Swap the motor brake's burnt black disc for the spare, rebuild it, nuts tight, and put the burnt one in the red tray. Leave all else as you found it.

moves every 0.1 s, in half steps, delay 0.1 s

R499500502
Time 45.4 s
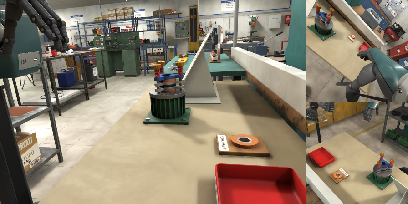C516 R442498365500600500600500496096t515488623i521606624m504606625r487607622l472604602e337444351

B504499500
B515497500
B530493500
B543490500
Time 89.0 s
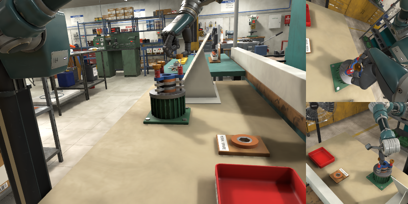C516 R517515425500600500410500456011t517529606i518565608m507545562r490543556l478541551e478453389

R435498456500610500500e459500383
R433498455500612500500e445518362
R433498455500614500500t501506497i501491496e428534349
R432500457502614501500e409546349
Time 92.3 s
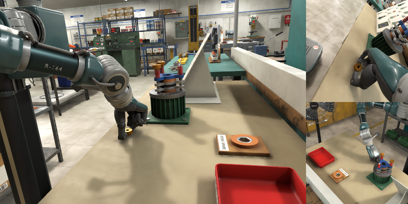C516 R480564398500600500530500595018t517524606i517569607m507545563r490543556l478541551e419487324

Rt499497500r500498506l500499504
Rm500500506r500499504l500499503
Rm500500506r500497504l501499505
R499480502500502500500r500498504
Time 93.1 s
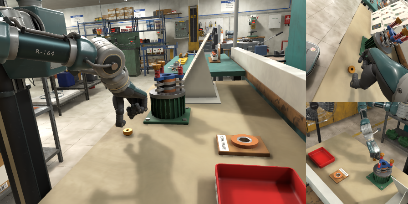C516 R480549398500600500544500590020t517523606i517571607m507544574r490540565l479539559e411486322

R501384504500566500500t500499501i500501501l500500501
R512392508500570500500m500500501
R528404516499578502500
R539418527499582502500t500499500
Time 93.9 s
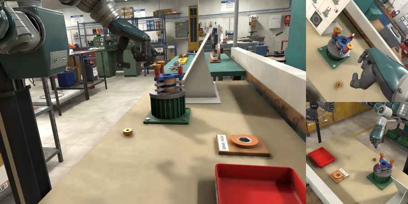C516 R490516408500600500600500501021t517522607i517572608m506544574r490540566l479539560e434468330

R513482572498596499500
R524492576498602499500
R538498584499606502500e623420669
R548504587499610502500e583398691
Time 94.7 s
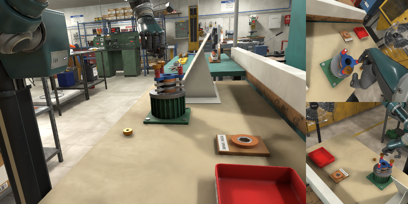C516 R505516439500600500516500401021t517522607i517572608m506544574r490540566l479539560e471438394

R508512513
R497504501500502500500
hold
hold
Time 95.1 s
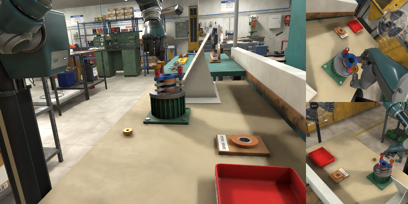C516 R506517440500600500508500400021t517522607i517572608m506544574r490540566l479539560e473440397

hold
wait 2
R497516501t500501500i500499500
R496530501t501507498i501493498m500500499r500500499l500500498
R496526501t500502500i500498500m500500501r500500501l500500499
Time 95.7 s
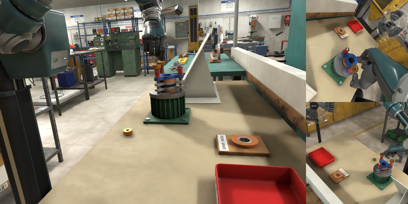C516 R506519440500600500508500400020t517522607i517572608m506544574r490540566l479539560e474441397

Rt500503500i500495500r500500501
Ri500496501m500500501l500500501
Rt500502500
Rt500498500i501495500
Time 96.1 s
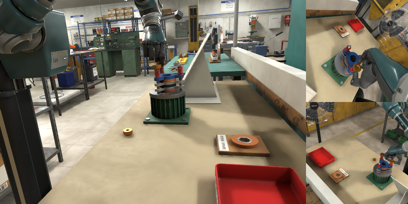C516 R506521440500600500508500400013t517526606i517565608m506544575r490540567l478539560e474442397

Rt501510496i502489495m500500498r500500498l501500499
Rt502523490i504480487m500500497r500500497l501500497
Rt504531483i506474480m500500497r500500497
Rm500500497r500500497l501500497
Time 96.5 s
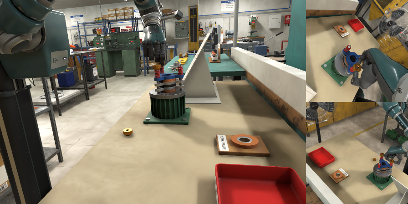C516 R505522440500600500508500400010t517529606i519563607m506544572r490540564l479539557e474442397

R499498502500496500500t504530482i505472480m500500497r500500497
R497496501500480500500m500500497r500500497l500500498
R498496499501464498500t505529483m500500497r500500497l500500498
R499498497501454498500
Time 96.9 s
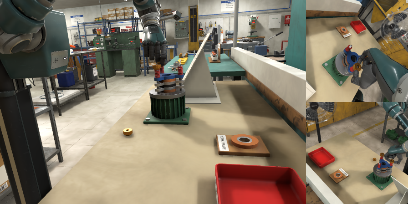C516 R505521440500600500518500402009t518530606i518564607m506544569r490540561l479539555e474442396

R499498497500454500500m500500497r500501497l500501498
R500498500500470500500
R502498501500488500500t499528481i507471479m500500497l500501498
Rr499501498
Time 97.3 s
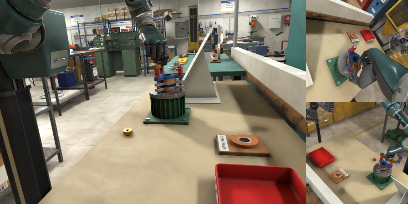C516 R505521440500600500541500409008t523530606i518564608m506544565r491541558l479540552e472440392

hold
R502498501500494500500t497528482m500501499l500501499
R503498499500478500500e492492487
R503498499500462500500m500501499r500502499
R503498499500468500500
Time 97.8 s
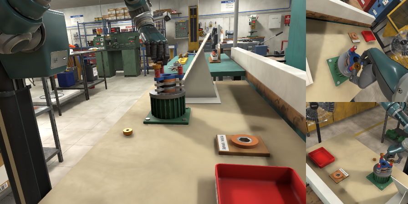C516 R505521439500600500550500413009t523531606i518564608m506545563r490542556l478542551e471439390

hold
hold
R504498501500476500500
R504498499500460500500
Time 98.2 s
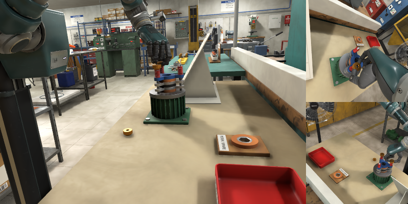C516 R505521439500600500559500419009t523531606i518564608m506545563r490543556l478542551e470439387

R503498499503466499500
R502498501t497528481i507471478
hold
hold
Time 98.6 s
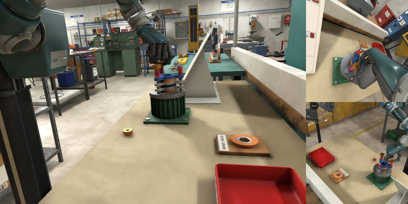C516 R506521439500600500573500432009t519530606i518564608m506545563r490543556l478542551e469440383

hold
hold
R502498501500456500500t500522487i505476485e487502464
R504498499500412500500t500508496i502490496
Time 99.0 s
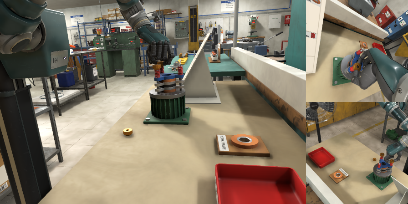C516 R506521440500600500575500433009t517531606i518565608m506545563r490543556l478542551e468440381

R504500499500390500500t501499500i500499500e462524397
R504500501500390500500i499500500
R504500501500392500500e457542400
R503502503502396501500
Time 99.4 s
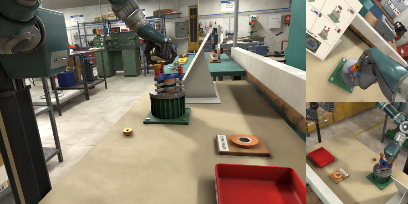C516 R506521439500600500600500503012t518528607i517566608m506545563r490543556l478542551e461446361

R501502503502404501500i500498499
R501502503502414501500e477538451
R501500503502420501500t499502499
R501500504502424501500e500554470
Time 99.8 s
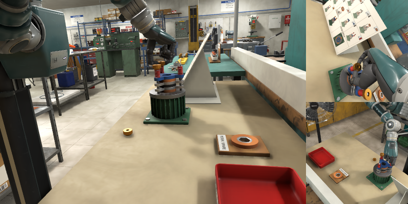C516 R507521439500600499577501563013t518528607i517566608m506545563r490543556l478542551e456453350

R500500506503426499500t500503499i501497499m500498511r500497510l501497509e514582473
R498500506502424501500t500507497i501493497m500498509r500497508l501498507e524600481
R499502504502416501500t501511496i502490496m500500503r500499503l500500502
R498502506502408501500m500500497r500500497l501500498
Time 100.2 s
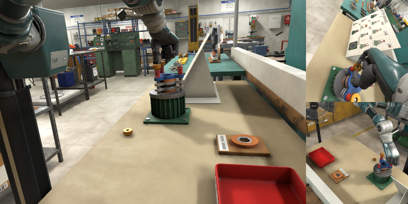C516 R507521440500600500534500594011t518528606i517565608m506543571r490540563l479539557e461470347

R498500506500400500500i502490496l501501498
R496500505500392500500m500500497r500500497l501501498
R495500507500388500500i501491496m500500497l500500498e560528570
R494500506500388500500t500508496i501492496m500500497r500501497l500500498e560510583
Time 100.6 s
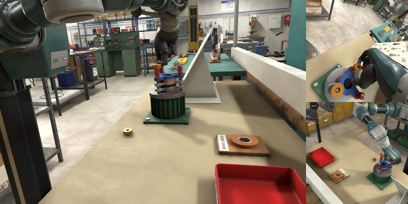C516 R507521440500600500463500593010t518529606i518565608m506543567r490541559l479540554e471479358

R494500504500388500500t499508497i501493497m500501497l500500498e554502587
R492500504498388499500t499507497l500501498
R492500504498388499500t500507498i501494498r500501499e541496589
R492500504498386499500t500506498m500501499l500501499e531464587
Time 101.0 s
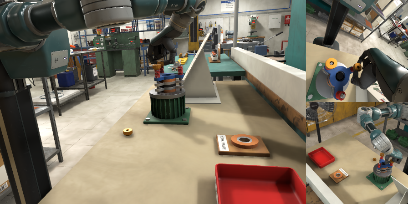C516 R507521441500600501408500539011t518529606i517565608m506544563r490541557l478541552e481479375

R493498502498386499500i501495498r499501499e517430583
R494498500497388497500r499501499e506410579
R494498498497388497500e499428563
R496498499497388497500t500506498e495446549
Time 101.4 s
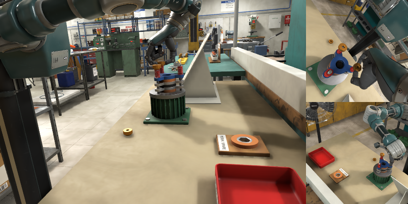C516 R506521441500600502408500461012t518528606i518565608m506545562r490543556l478542551e483464390

R496500499498418499500t500503499i500498499
R498498499t499500500i500499500e497482514
R500500500497524497500t499499500i500501500e499496502
R500500500497578497500t499498500i500502500
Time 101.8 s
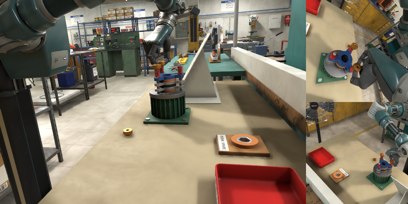C516 R506521441498600501435500424012t519528607i517565608m506545562r490543556l478542551e482461393

R500500500497610497500t500497500i500502500e498512470
R503500499498618499500t500496500i500503500e491506454
R503500499498620499500t499495500i499504500m500499505r500499502l500499501
R503500499499620497500t499497499m500499506r500498506l501498505e476502424
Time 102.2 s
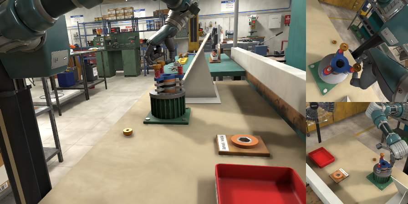C516 R506521441499600500401499490018t518523607i517569608m506545563r490543556l478542551e481462384

R502500501499620497500m500500506r500499504l500499504e467510408
R502500501501620498500t500501500m500500506r500499503l500499503e460526397
R501500498501622498500m500499505r500500502l500500502
R501500498501622498500m500499504e439490408
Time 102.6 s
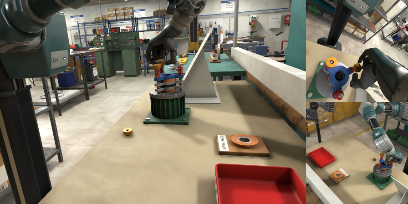C516 R507521441500600500427500568021t517522606i517571608m506544571r490541561l478540555e473465365

R501498498499620497500r500500502l501500502
R500498500501620498500r500500502e432448442
R500498500501612498500r500500502l500500502
R498496499501600496500r500500502l500500502e442410496
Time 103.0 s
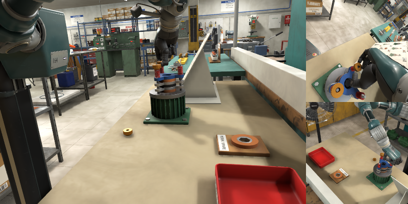C516 R507521440499600499503501600020t517522607i517571608m506543574r490541564l478539558e460455353

R498498499501590496500
R497496501501570498500e457386557
R497496501499552497500r500499501
R498496499499542497500e472416573
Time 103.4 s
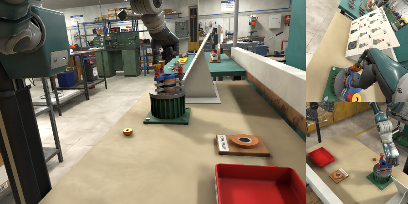C516 R507521440499600501557500582020t517522607i517571608m506543574r490541565l478539559e451432364

R496498499498540499500e481446553
R496500499500540500500e490470535
R497500501500542500500e494480528
R497498503500548500500e501492515
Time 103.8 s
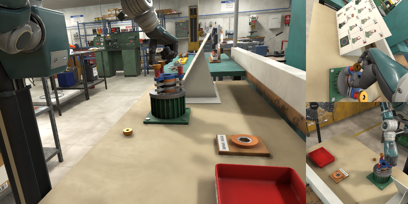C516 R507521439500600500578500563020t517522607i517571608m506543574r490540566l478539559e448424372

R499498504500554500500e513510498
R499500502501558498500e524524487
R497500501501562498500e533532491
R497500503500580500500e551544501
